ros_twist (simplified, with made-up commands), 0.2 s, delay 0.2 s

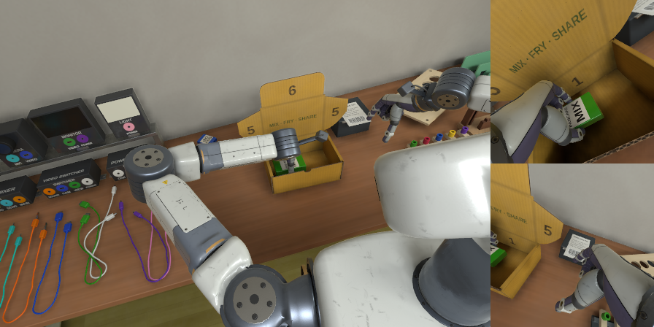R 590 -133 135, -5 37 -93, 99 16 1, 59, tips 15 -3 125, 15 97 126, 6 44 74, -10 41 66, -22 40 59. L 564 135 40, 1 -9 -100, -99 -16 0, 32, tips 15 -14 125, 15 -77 125, 6 -45 63, -10 -42 56, -22 -41 51. Base. Camera -57 184 736, 68 9 -73, -1 -99 -14

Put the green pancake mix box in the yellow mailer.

right_twist: {linear: {x: 0.000, y: 0.000, z: 0.000}, angular: {x: 0.00, y: 0.00, z: 0.00}}
right_gripper: {position: 0.058}
right_thumb: {thumb_x: 0.000, thumb_y: 0.000, thumb_z: 0.000}
right_index: {index_x: 0.000, index_y: 0.000, index_z: 0.000}
right_middle: {middle_x: 0.000, middle_y: 0.000, middle_z: 0.000}
right_ring: {ring_x: 0.000, ring_y: 0.000, ring_z: 0.000}
right_little: {little_x: 0.000, little_y: 0.000, little_z: 0.000}
left_twist: {linear: {x: 0.000, y: -0.001, z: -0.007}, angular: {x: 0.00, y: 0.00, z: 0.00}}
left_gripper: {position: 0.024}
left_thumb: {thumb_x: -0.002, thumb_y: 0.053, thumb_z: 0.009}
left_index: {index_x: -0.005, index_y: -0.049, index_z: 0.007}
left_middle: {middle_x: 0.000, middle_y: 0.000, middle_z: 0.000}
left_ring: {ring_x: 0.000, ring_y: 0.000, ring_z: 0.000}
left_little: {little_x: 0.000, little_y: 0.000, little_z: 0.000}
cmd_vel: {linear: {x: 0.000, y: 0.000}, angular: {z: 0.00}}
